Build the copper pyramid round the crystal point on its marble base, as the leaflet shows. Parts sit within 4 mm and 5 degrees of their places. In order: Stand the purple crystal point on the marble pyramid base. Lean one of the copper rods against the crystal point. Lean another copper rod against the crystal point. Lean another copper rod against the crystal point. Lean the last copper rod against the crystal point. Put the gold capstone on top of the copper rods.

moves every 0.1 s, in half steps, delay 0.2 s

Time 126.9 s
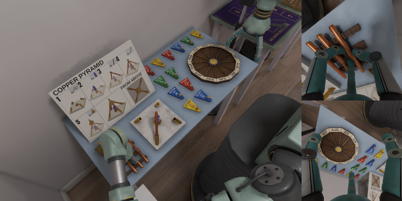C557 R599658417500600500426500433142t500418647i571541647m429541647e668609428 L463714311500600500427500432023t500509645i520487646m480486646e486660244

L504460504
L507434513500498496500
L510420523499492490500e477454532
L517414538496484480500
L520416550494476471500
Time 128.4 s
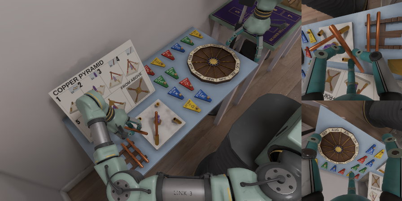C557 R599658417500600500426500433142t500418647i571541647m429541647e668609428 L474687336550587502468520407023t500509645i521487646m479486646e480646274

L535490555495466463500
L536494553495466463500
L536498551493468461500
L538502547495470463500
L537508539495472467500
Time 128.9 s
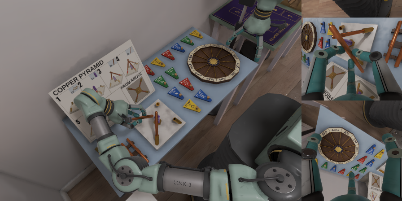C557 R599658417500600500426500433142t500418647i571541647m429541647e668609428 L482685348569571512496520402023t500509645i521487646m479486646e482651284

L537512531496476472500
L532514521496482480500
L529514513497488486500
L520510506499492492500
L510508501
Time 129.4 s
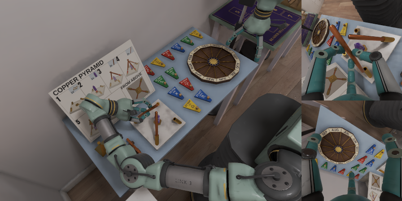C557 R599658417500600500426500433142t500418647i571541647m429541647e668609428 L488687355579558521515516402023t500509645i521487646m479486646e485660286

L502504500
L498502498
hold
L500498498
hold
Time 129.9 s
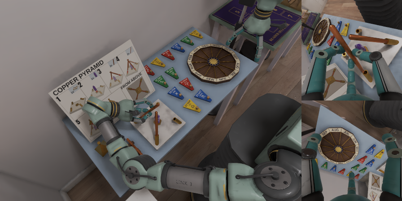C557 R599658417500600500426500433142t500418647i571541647m429541647e668609428 L489689355579557523517515403023t500509645i521487646m479486646e486662286

hold
L504500496
L505502494498498498500
L505504494
L503502494
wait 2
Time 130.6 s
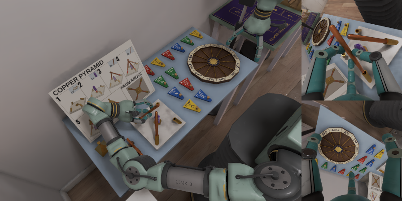C557 R599658417500600500426500433142t500418647i571541647m429541647e668609428 L489690355580556523518514403023t500509645i521487646m479486646e486662286

L502498498
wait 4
L500498500
L498500500500502500500
L496504500
L494506499
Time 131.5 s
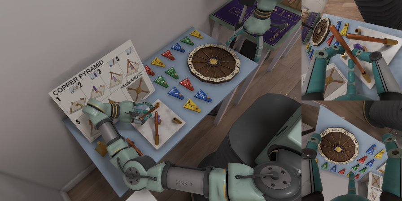C557 R599658417500600500426500433142t500418647i571541647m429541647e668609428 L489690355580556523518514403023t500509645i521487646m479486646e486662286

L494508497
L494508497
L494508497
L494508497
L494508497
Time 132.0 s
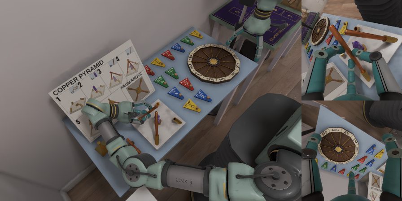C557 R599658417500600500426500433142t500418647i571541647m429541647e668609428 L487692355580556522517514403023t500509645i521487646m479487646e486661288

L494508497
L494508499
L494508499
L494508499
L496508498
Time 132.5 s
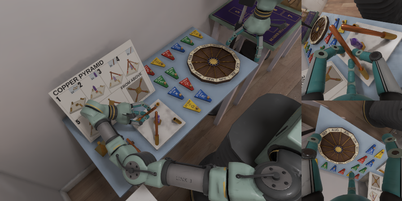C557 R599658417500600500426500433142t500418647i571541647m429541647e668609428 L486694355580556522517514403023t500509645i521487646m479487646e486660289

L496508498
L494508497
L494510499
L496508498
hold
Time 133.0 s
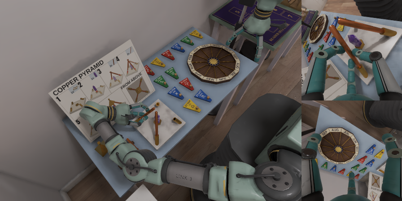C557 R599658417500600500426500433142t500418647i571541647m429541647e668609428 L484697355580556522517514403023t500509645i521487646m479487646e486660292

hold
L502498498
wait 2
Lt500492496i499502501m501502501
Lt500497499i500501500m500501500
Lt500501500i501500500m499500500
